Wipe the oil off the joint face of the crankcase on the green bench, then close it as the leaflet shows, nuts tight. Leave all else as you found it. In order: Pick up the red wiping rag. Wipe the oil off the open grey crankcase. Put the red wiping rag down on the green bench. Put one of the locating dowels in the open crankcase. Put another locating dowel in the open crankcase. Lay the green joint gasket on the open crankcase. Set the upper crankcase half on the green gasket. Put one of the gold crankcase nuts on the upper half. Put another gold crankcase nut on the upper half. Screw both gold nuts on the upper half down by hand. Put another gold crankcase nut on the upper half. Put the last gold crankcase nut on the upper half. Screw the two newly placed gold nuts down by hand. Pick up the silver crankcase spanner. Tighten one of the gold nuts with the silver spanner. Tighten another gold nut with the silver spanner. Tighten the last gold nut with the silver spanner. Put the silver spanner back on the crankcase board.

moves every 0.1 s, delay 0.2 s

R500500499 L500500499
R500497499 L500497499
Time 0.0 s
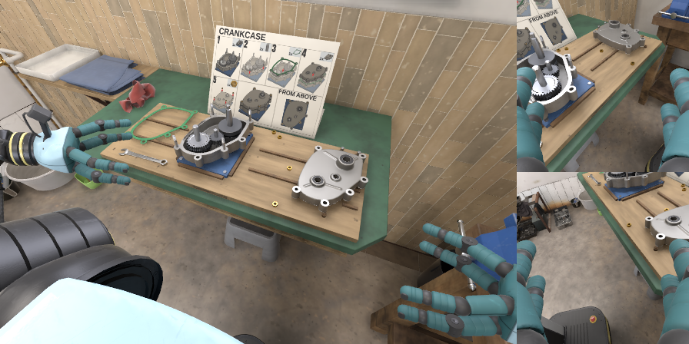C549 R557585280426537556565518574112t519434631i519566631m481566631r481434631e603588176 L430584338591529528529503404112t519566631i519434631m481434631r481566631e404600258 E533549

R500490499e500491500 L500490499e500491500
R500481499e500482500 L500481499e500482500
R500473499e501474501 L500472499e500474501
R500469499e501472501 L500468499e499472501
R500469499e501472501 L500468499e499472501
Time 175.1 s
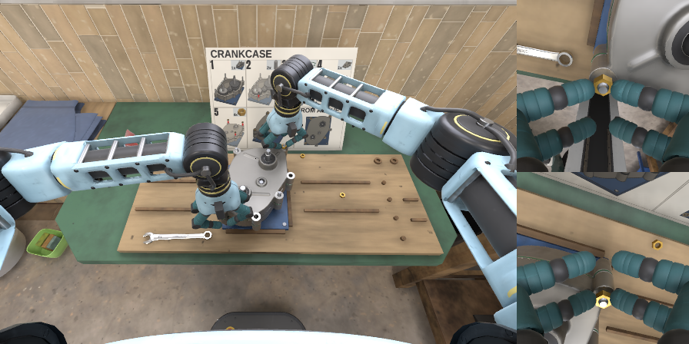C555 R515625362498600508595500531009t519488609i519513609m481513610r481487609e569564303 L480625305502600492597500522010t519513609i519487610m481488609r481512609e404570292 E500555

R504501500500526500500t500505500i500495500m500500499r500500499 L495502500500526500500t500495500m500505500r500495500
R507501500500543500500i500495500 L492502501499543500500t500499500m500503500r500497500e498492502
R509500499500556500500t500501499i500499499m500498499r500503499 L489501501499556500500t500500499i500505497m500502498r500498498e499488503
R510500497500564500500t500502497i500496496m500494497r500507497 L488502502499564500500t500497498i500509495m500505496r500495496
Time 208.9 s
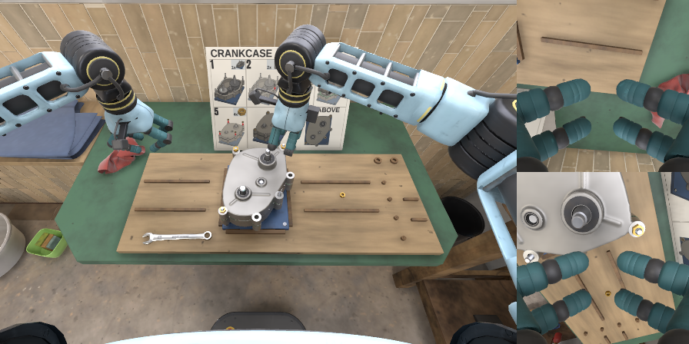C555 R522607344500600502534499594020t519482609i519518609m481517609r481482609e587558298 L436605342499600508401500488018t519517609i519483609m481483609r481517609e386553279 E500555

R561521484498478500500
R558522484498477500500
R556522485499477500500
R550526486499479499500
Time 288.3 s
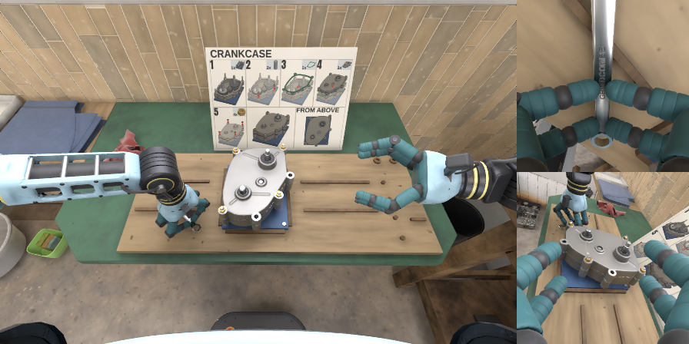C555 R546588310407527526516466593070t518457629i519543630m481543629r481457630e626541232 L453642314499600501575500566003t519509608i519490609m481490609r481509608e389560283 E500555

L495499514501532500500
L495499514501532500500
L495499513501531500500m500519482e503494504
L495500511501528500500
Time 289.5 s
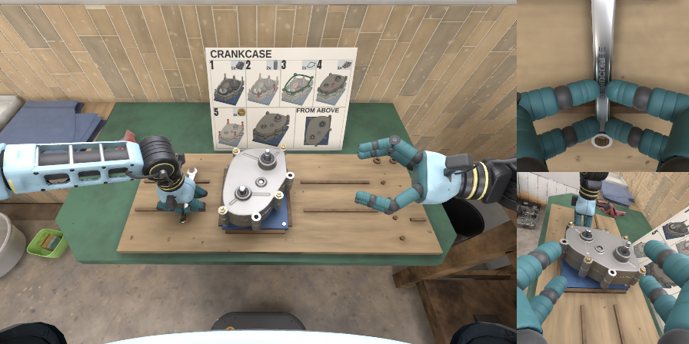C555 R546588310407527526516466593070t518457629i519543630m481543629r481457630e626541232 L450646324500600503600500499003t519509608i519490609m481490609r481509609e391559285 E500555

Lt500508500i500492500m500491500r500508500
Lm500494500
Li500497500m500497500
L499499498t500501501
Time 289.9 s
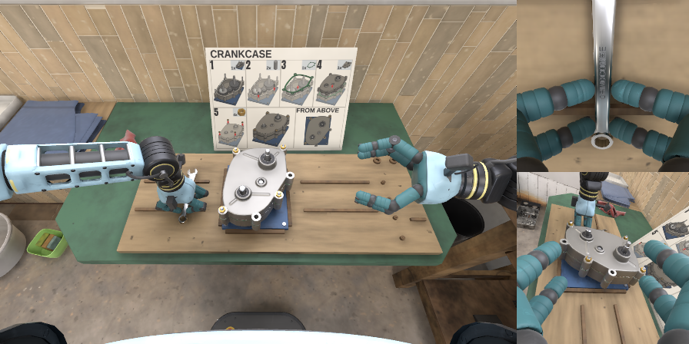C555 R546588310407527526516466593070t518457629i519543630m481543629r481457630e626541232 L450646324500600503600500499016t519516608i519484609m481484609r481515609e391559285 E500555

L499495498r500501501
L499490499
L500483499
L500479500
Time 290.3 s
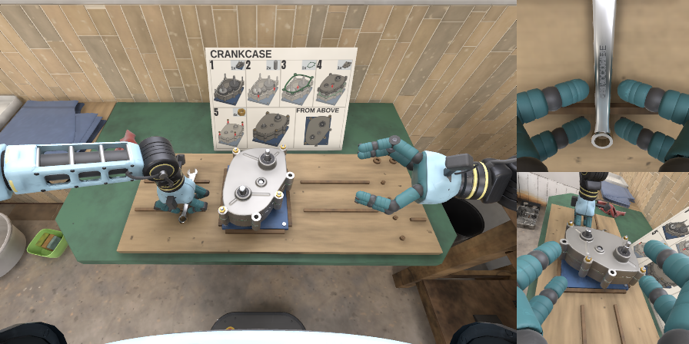C555 R546588310407527526516466593070t518457629i519543630m481543629r481457630e626541232 L450645324500600503600500499020t519518609i519482609m481482609r481518609e391559285 E500555

L500479499
L500483499
L499490499
hold
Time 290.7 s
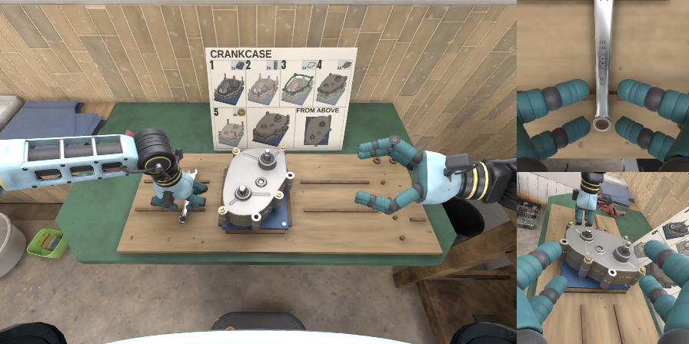C555 R546588310407527526516466593070t518457629i519543630m481543629r481457630e626541232 L450639324500600503600500499020t519518609i519482609m481482609r481518609e390557284 E500555

L499499499
hold
hold
Lt500502503i500498503m500498503r500501503
Lt500511513i500488513m500489513r500511513
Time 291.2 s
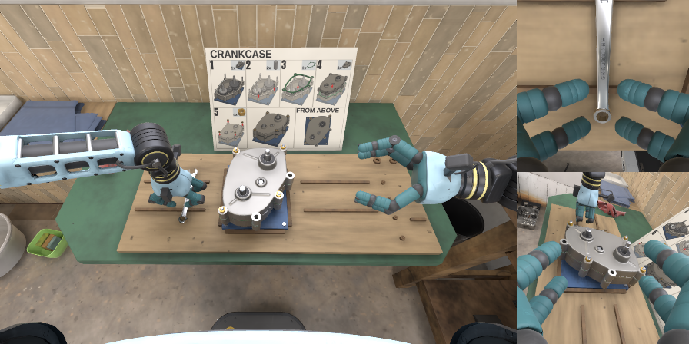C555 R546588310407527526516466593070t518457629i519543630m481543629r481457630e626541232 L450637324500600503600500499020t519518609i519482609m481482609r481518609e389556283 E500555

Lt500527520i500471521m500471521r500529521
Lt500538518i500459519m500459519r500541519
Lt500536510i500463511m500463511r500537511
Lt500523502i500478503m500478503r500522503
Li500488499m500488499r500512499
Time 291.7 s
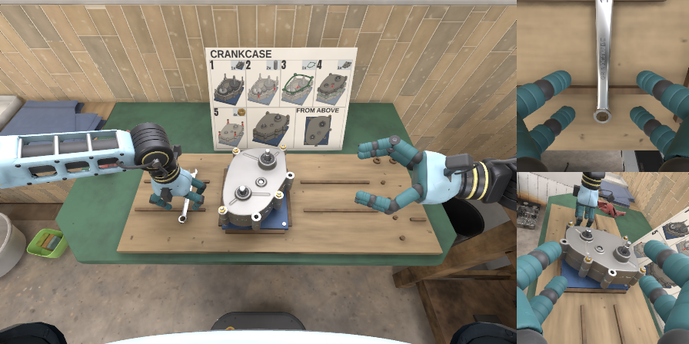C555 R546588310407527526516466593070t518457629i519543630m481543629r481457630e626541232 L450637324500600503600500499081t519550631i519452631m481452631r481548631e389556283 E500555

Lt500503499
Li500497500
Lt500488500i500512500m500512500r500489500
L500500498
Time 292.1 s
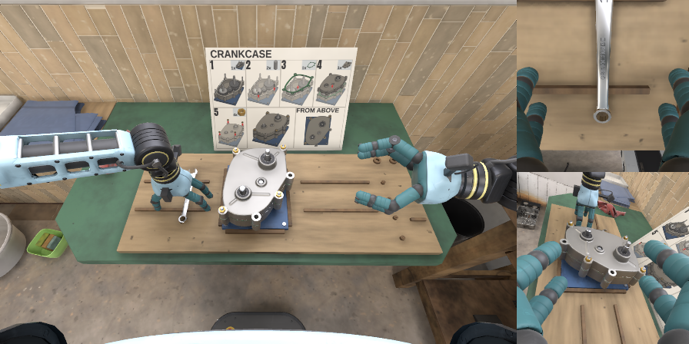C555 R546588310407527526516466593070t518457629i519543630m481543629r481457630e626541232 L450637324500600503600500499112t518565631i519435631m481435631r481565631e389556283 E500555

L500501498499500500500t500488500m500512500r500489500
L499502497t500489499i500510499m500511499r500490499
L499502497t500489500i500511500m500511500r500490500
L499502497499500500500t500488500i500512500m500511500r500489500
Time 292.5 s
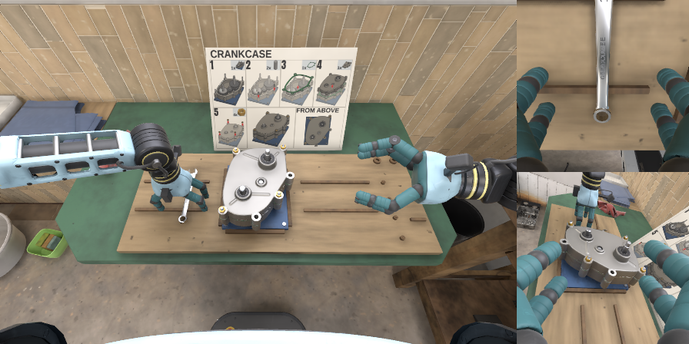C555 R546588310407527526516466593070t518457629i519543630m481543629r481457630e626541233 L450638324500600502600500499090t519553631i519447631m481447631r481554632e390556284 E500555

L499502497t500487500i500512500m500512500r500489500
L499502497499500500500t500488500i500512500m500512500r500489500
L500502497499500500500t500488500i500512500m500512500r500489500
Lt500488500i500512500m500512500r500489500
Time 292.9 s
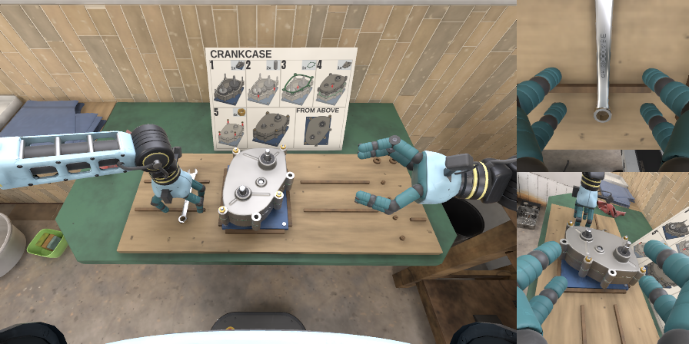C555 R546588310407527526516466593070t518457629i519543630m481543629r481457630e626541232 L450638323500600501600500499058t519536631i519461631m481461631r481541631e390557284 E500555

L500501498t500488500i500512500m500512500r500488500
Lt500495500i500512500m500512500r500488500
Lt500495500i500505500m500505500r500488500
L499500499t500496500i500505500m500506500r500494500
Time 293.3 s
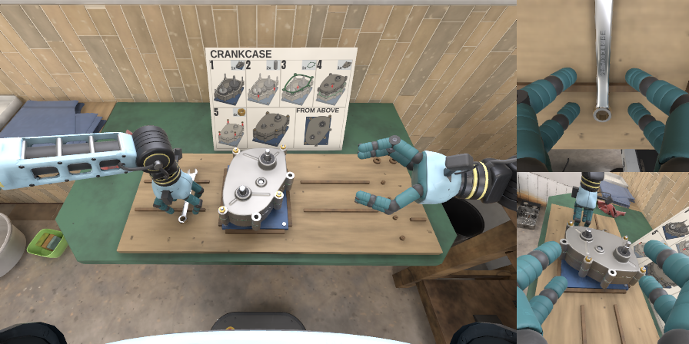C555 R546588310407527526516466593070t518457629i519543630m481543629r481457630e626541232 L450639322500600500600500499034t519523631i519473631m481473631r481530632e390557284 E500555

Lt500499500i500501500m500501500
Lt500493498i500512497m500512497r500490497
L499501499t500499500i500501500m500502500r500498500
L500502499t500493498i500510497m500510497r500489497
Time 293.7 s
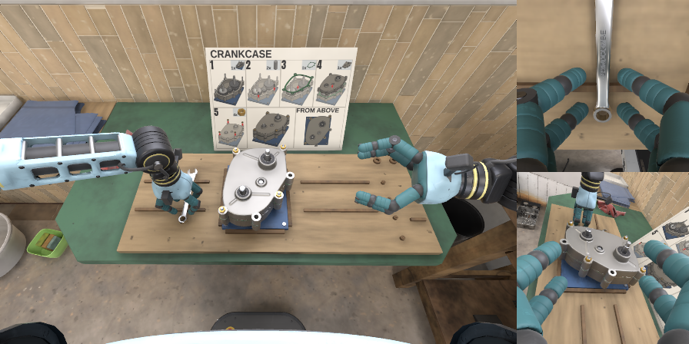C555 R546588310407527526516466593070t518457629i519543630m481543629r481457630e626541232 L450639322500600500600500499026t519520631i519478631m481479631r481522632e390557284 E500555

L500505499t500502501i500498501m500497501r500502501
L500506499i500498501
L499507499
L499507499
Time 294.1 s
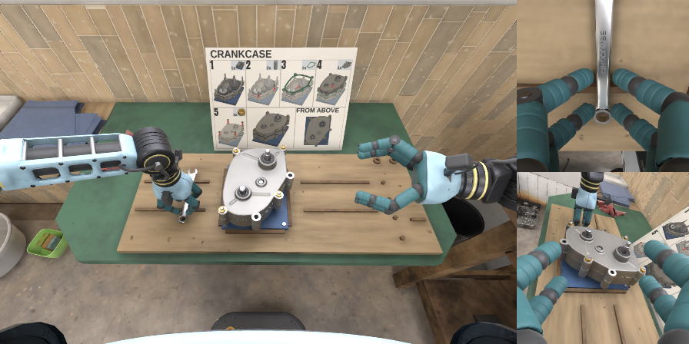C555 R546588310407527526516466593070t518457629i519543630m481543629r481457630e626541232 L450640322500600500600500499016t519516630i519484630m481485630r481515630e390558284 E500555

L500505499
L500503499
hold
hold
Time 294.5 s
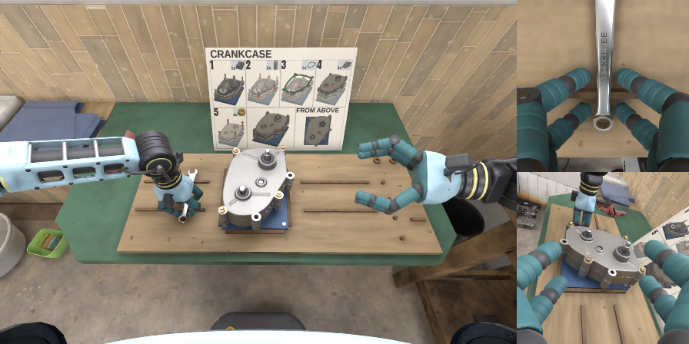C555 R546588310407527526516466593070t518457629i519543630m481543629r481457630e626541232 L450643322500600500600500499021t519519631i519481631m481481631r481519631e390558284 E500555

Lt500495500i500505500m500505500r500495500
hold
Lt500495500i500505500m500505500r500495500
Lt500495500i500505500m500505500r500494500
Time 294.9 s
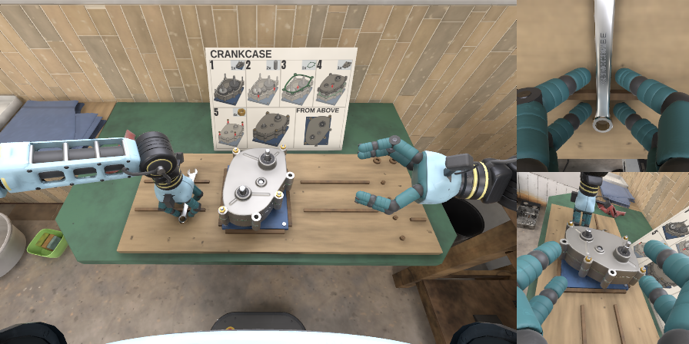C555 R546588310407527526516466593070t518457629i519543630m481543629r481457630e626541232 L450643322500600500600500499015t519516631i519484631m481484631r481516631e390558284 E500555

Lt500495500i500505500m500505500r500495500
Lt500499500i500501500m500501500r500499500
Lt500490495i500516492m500516492r500484492
Lt500480489i500530482m500531482r500470482
Lt500473483i500539472m500539472r500461472
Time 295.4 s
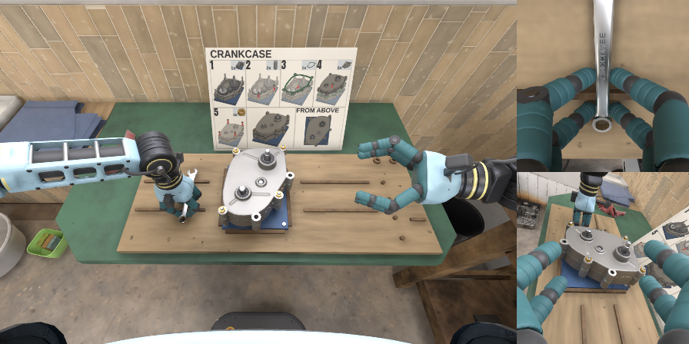C555 R546588310407527526516466593070t518457629i519543630m481543629r481457630e626541233 L450643322500600500600500499010t519513632i519486632m481486632r481513632e390558284 E500555

hold
L500498499t500475485r500463473
L500497499t500476486
L499494499
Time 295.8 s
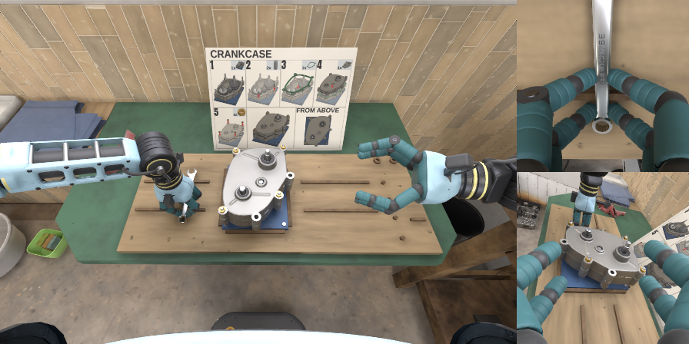C555 R546588310407527526516466593070t518457629i519543630m481543629r481457630e626541232 L450643322500600500600500499006t518510630i519488631m481488631r481511631e390558284 E500555

L499491499
L499488499t500481488i500530477m500530478r500470477
L500486499
L500488499t500483490i500527481m500527481r500472480
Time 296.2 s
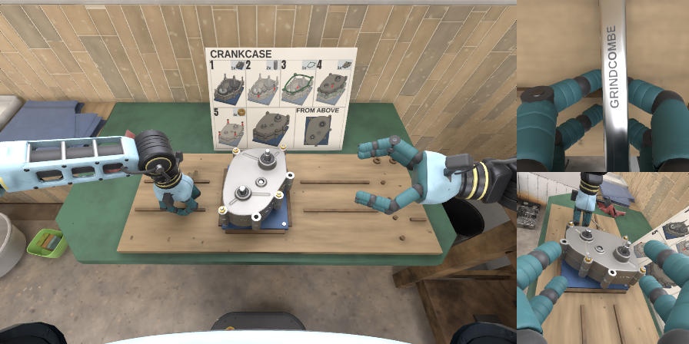C555 R546588310407527526516466593070t518457629i519543630m481543629r481457630e626541232 L450641322500600501600500499000t518505627i519496628m481495628r481504628e390557284 E500555

L500492499t500488494i500520488m500520488r500479487
Lt500502504i500498503m500498503r500501503
hold
Li500500502
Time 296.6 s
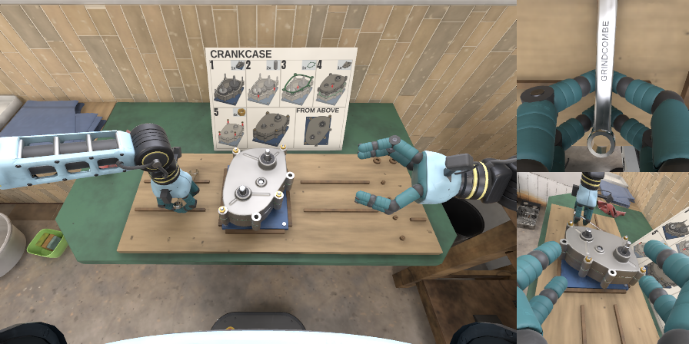C555 R546588310407527526516466593070t518457629i519543630m481543629r481457630e626541232 L450637322500600500600500499000t518505628i519495628m481495628r481505628e389556283 E500555

Lt500497501i500503501m500503501r500498501
L499500498t500494497i500509496m500508496r500491496
L499502497t500484491i500523486m500523487r500477486
L499503496t500483490i500525484m500524485r500475484
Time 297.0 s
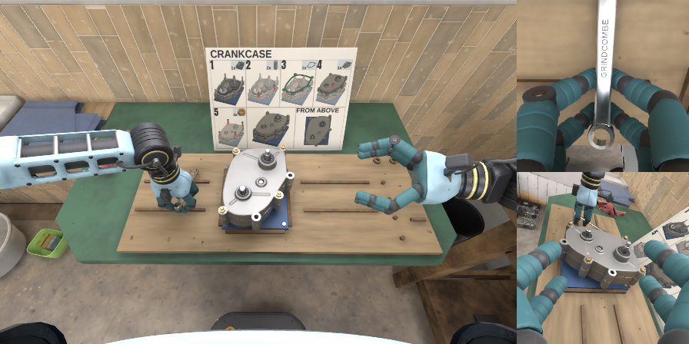C555 R546588310407527526516466593070t518457629i519543630m481543629r481457630e626541232 L450637322500600500600500499000t518507632i519493632m481493631r481507632e389556283 E500555

L500505496t500488494i500518490m500518491r500482490
L500505495i500518490m500518490r500482490
L500506495
L499506495
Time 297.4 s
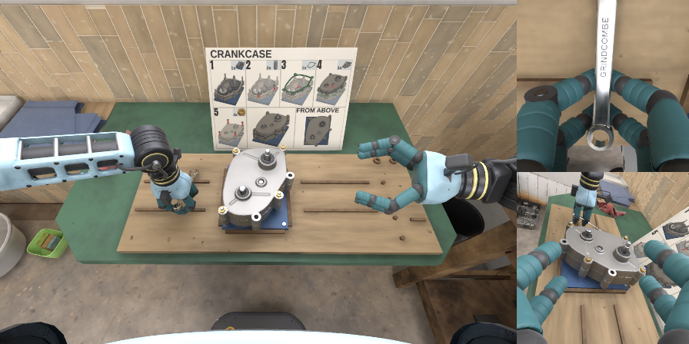C555 R546588310407527526516466593070t518457629i519543630m481543629r481457630e626541232 L450638321500600500600500499000t518505630i519494631m481494630r481505630e389557283 E500555

L499506495
L499505496
L499504497
L499503498t500494497i500510495m500509495r500490495
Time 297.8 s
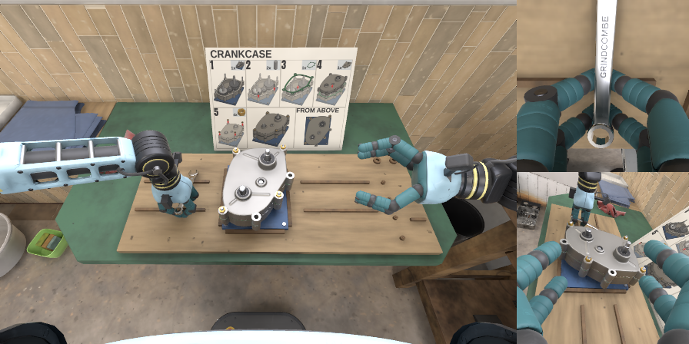C555 R546588310407527526516466593070t518457629i519543630m481543629r481457630e626541232 L450641320500600500600500499000t518505630i519494631m481494630r481505630e389558283 E500555

Lt500499500i500499500m500501500r500501500
Lt500502500i500498500m500498500r500502500
Lt500504500i500496500m500496500r500504500
Lt500507500i500494500m500493500r500507500
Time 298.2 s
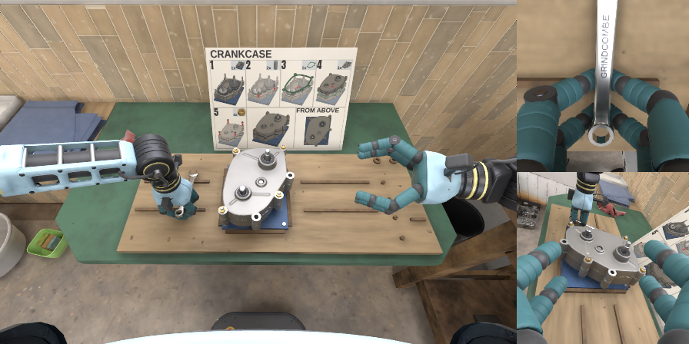C555 R546588310407527526516466593070t518457629i519543630m481543629r481457630e626541232 L450642320500600500600500499000t518506631i519493631m481493631r481506631e389558283 E500555

Lt500507500
hold
Li500497500m500498500r500503500
Lm500499500
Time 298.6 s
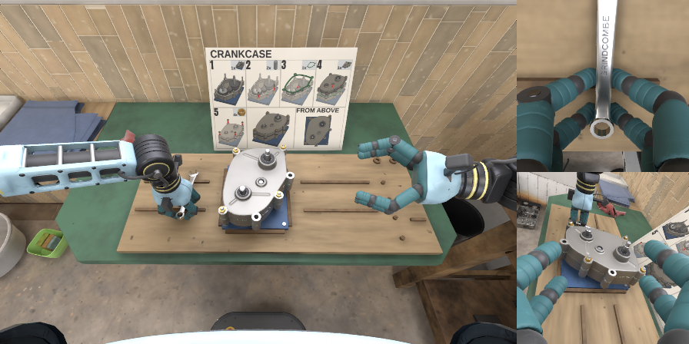C555 R546588310407527526516466593070t518457629i519543630m481543629r481457630e626541232 L450642320500600500600500499009t518513631i519487631m481487631r481512631e389558283 E500555

Li500499500
hold
hold
Lt500503500i500497500m500497500r500503500
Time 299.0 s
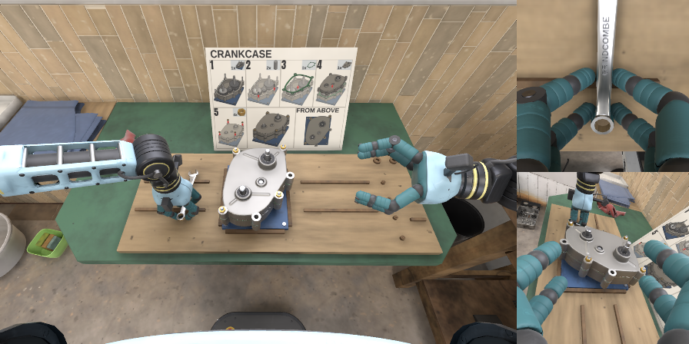C555 R546588310407527526516466593070t518457629i519543630m481543629r481457630e626541232 L450642320500600500600500499012t518514631i519485631m481485631r481515631e389558283 E500555

L500500500
Li500498500r500502500
hold
Lt500503500i500497500m500497500r500502500
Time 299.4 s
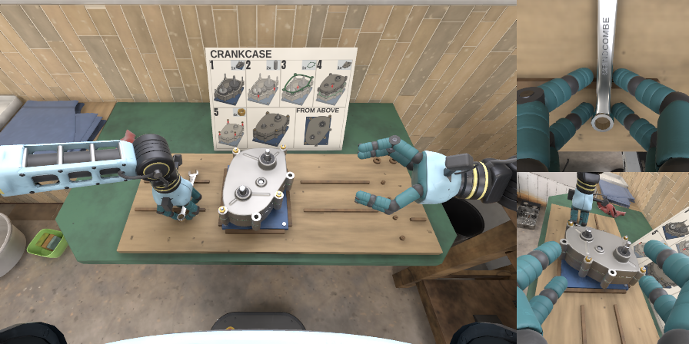C555 R546588310407527526516466593070t518457629i519543630m481543629r481457630e626541233 L450642320500600500600500499017t518517631i519483631m481483631r481517631e389558283 E500555

Lm500498500
hold
hold
Lt500503500i500497500m500497500r500503500
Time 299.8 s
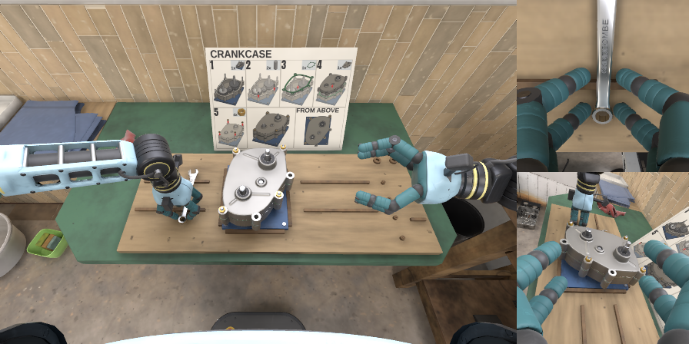C555 R546588310407527526516466593070t518457629i519543630m481543629r481457630e626541232 L450642320500600500600500499023t518520631i519480631m481481631r481519631e389558283 E500555

Lr500503500
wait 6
L500499501500501500500t500496500i500505500m500505500r500495500
L500499503
L500499505499502500500t500496500
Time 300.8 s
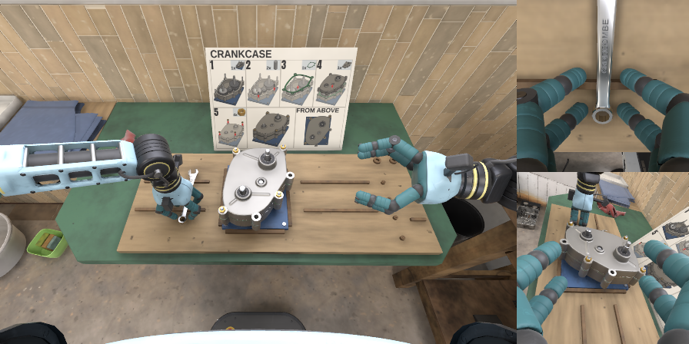C555 R546588310407527526516466593070t518457629i519543630m481543629r481457630e626541233 L450642320500600500600500499027t518522631i519478631m481478631r481521631e389558283 E500555

L499500505i500504499m500504499r500496499
L499501504t500495498i500509497m500509497r500491497
L500502502t500498500i500504499m500504499r500496499
Lt500500501i500499501m500498501r500502501
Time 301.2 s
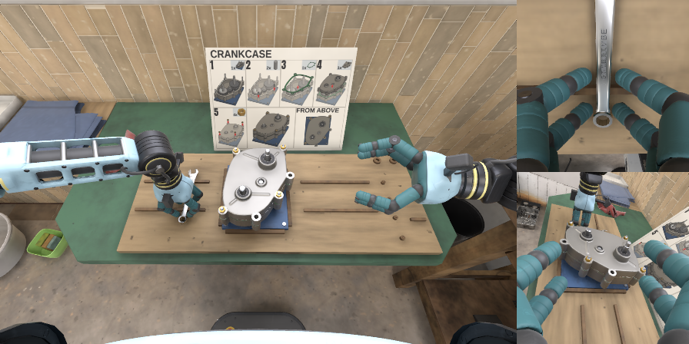C555 R546588310407527526516466593070t518457629i519543630m481543629r481457630e626541232 L450642322500600499600500497014t518516630i519486630m481486630r481514630e390558284 E500555

Li500496501
Li500495501m500496501r500504501
L499500499t500495500i500504500m500499500r500496500
Lt500494500i500504500
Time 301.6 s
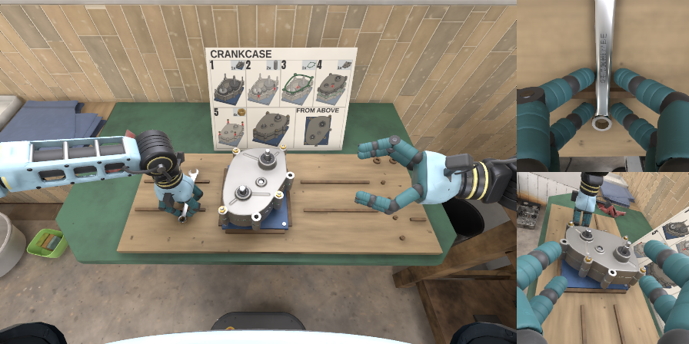C555 R546588310407527526516466593070t518457629i519543630m481543629r481457630e626541233 L450642322500600499600500497017t518517631i519484631m481483631r481516631e390559284 E500555

Lt500494500
Li500505500r500495500
Lt500500499i500500499r500495500
Lr500498500
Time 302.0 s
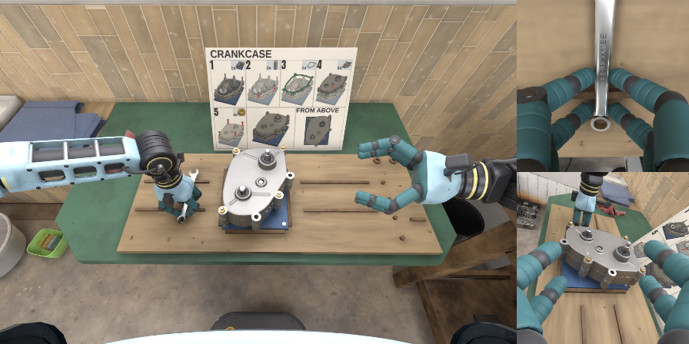C555 R546588310407527526516466593070t518457629i519543630m481543629r481457630e626541233 L450642322500600499600500497010t518512632i519486632m481483631r481512631e390559284 E500555

Lt500494497i500507497m500506498r500495497
Lt500490497i500514495m500512496r500490495
Lt500487495i500518493m500517493r500484492
Lr500485493
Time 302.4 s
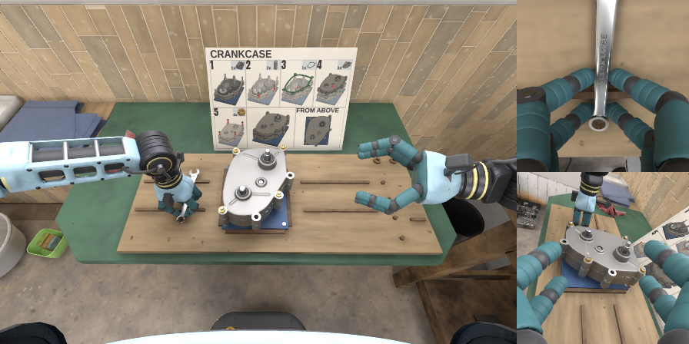C555 R546588310407527526516466593070t518457629i519543630m481543629r481457630e626541232 L450642322500600499600500497008t518511631i519487631m481484631r481510630e390559284 E500555

Lm500515494
hold
hold
Lt500484492i500525487m500522489r500479488
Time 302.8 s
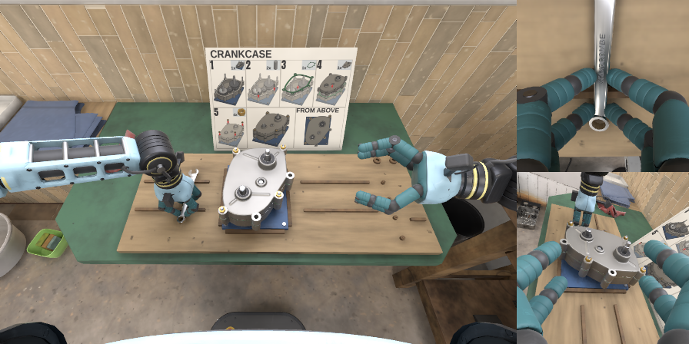C555 R546588310407527526516466593070t518457629i519543630m481543629r481457630e626541233 L450642322500600499600500497007t518510630i519487631m481485630r481509630e390559284 E500555

Lt500480490i500531482m500528485r500473483
Lm500529485r500473483
Lt500484492i500528484m500521490r500477487
R499500500 Li500525486m500523487r500480488
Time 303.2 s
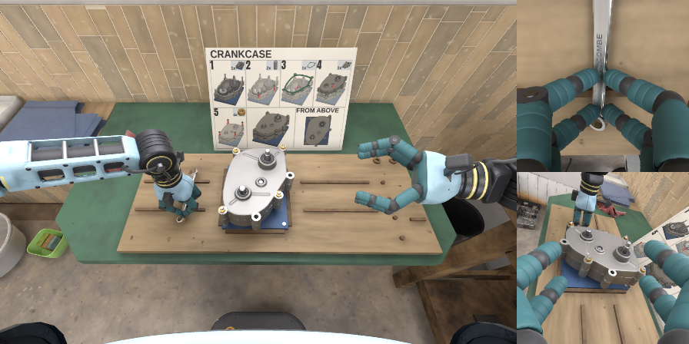C555 R546588311407527526516466593070t518457629i519543630m481543629r481457630e626541233 L450641323500600500600500497000t518507629i519491629m481489629r481505628e390558284 E500555

hold
Lr500482490
Li500525486r500483490
Lt500494497i500517491m500516492r500489494
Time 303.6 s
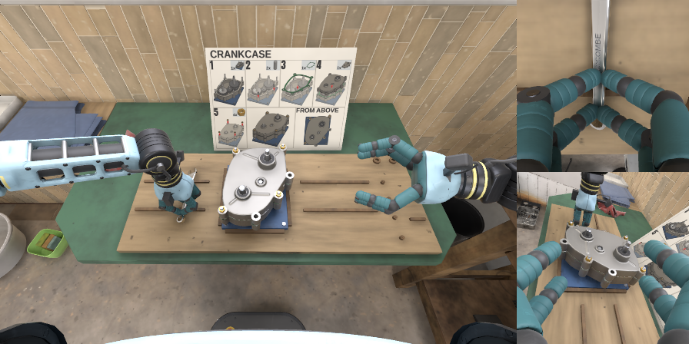C555 R546588311407527526516466593070t518457629i519543630m481543629r481457630e626541233 L450641323500600500600500497000t518503627i519492629m481490629r481502627e390558285 E500555

Lt500505501i500502498m500503498r500504500
Lt500514504i500492502m500493502r500514504
Lt501515504i500489502m500491502r500516504
Lt501513504i500487504m500489504r500515504
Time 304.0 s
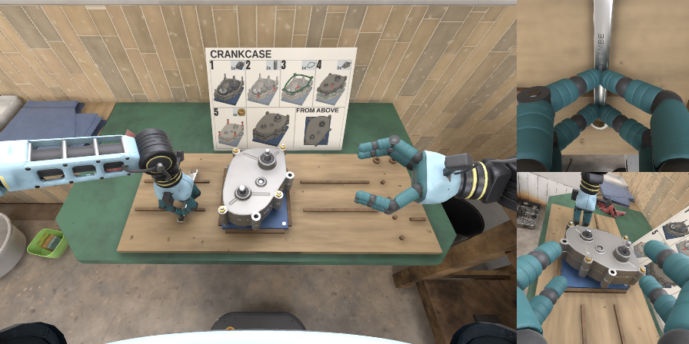C555 R546588311407527526516466593070t518457629i519543630m481543629r481457630e626541233 L450641323500600500600500497003t518511629i519492628m481490628r481509629e390558284 E500555

Lt500506501i500487503m500490503r500509502
Lt500501500i500495501m500496501r500503500
Li500500499m500501500r500499500
Lt500498500i500503500
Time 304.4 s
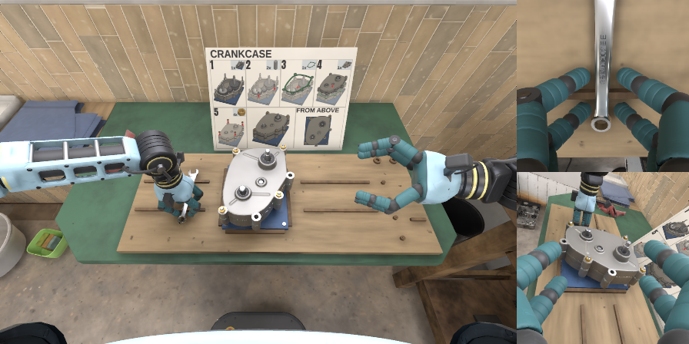C555 R546588310407527526516466593070t518457629i519543630m481543629r481457630e626541232 L450642322500600499600500497024t519519631i519479632m481480632r481520631e390559284 E500555

Lt500499500
hold
Li500501500
hold
Lt500505500i500495500m500495500r500505500
hold
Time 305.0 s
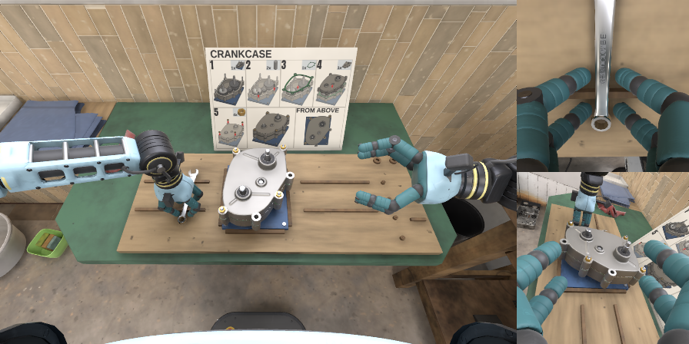C555 R546588310407527526516466593070t518457629i519543630m481543629r481457630e626541232 L450642322500600499600500497020t519518631i519482631m481482631r481518631e390559284 E500555

hold
hold
L499500499501500500500
L499499497504501500500
L499499495508501499500
